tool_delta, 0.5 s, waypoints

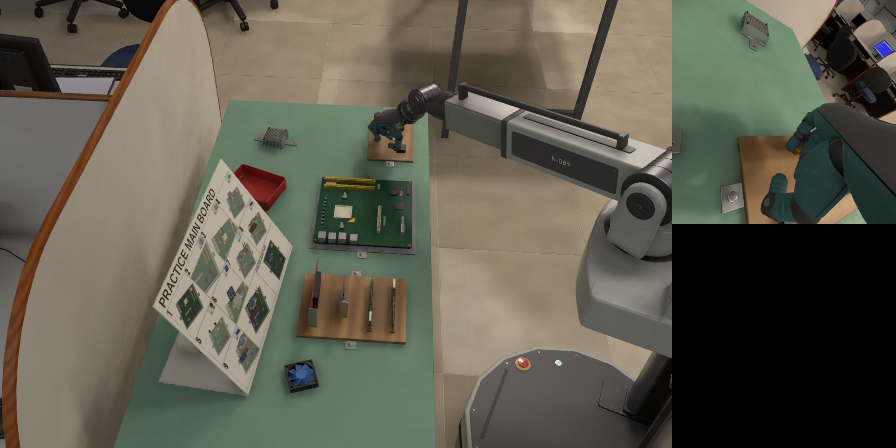R 135 1196 1505, 0 100 0, -71 1 70, 13, tips 17 25 104, 17 70 105, 6 36 87, -9 31 78, -19 33 70. Base. Camera 1228, 0 71 71, 100 0 0

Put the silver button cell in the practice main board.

R482504475500500500501t500500500i499500501m500500500r500500500l501499499
